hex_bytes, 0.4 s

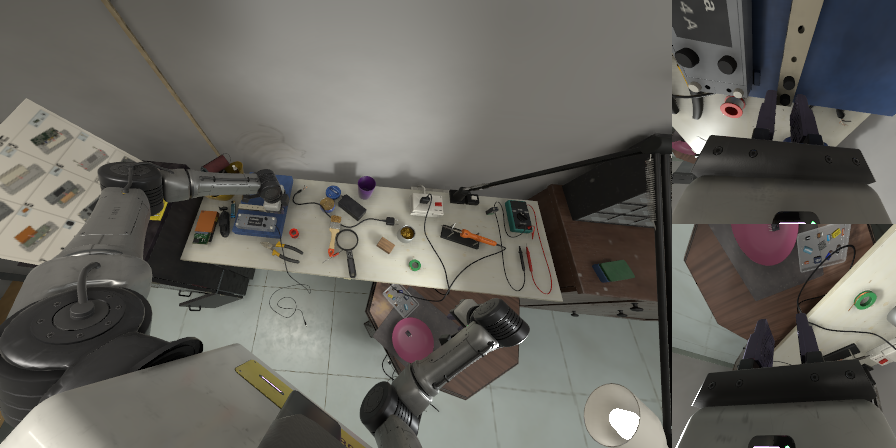R 353 699 -14, 0 100 0, -61 0 79, 30. L -222 798 391, 0 100 0, 11 0 99, 21. Base. Head 32 68. Camera 867, 0 93 38, 100 0 0

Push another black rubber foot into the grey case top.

800800800800800800AD58007F9815800800800FFF800800800800800
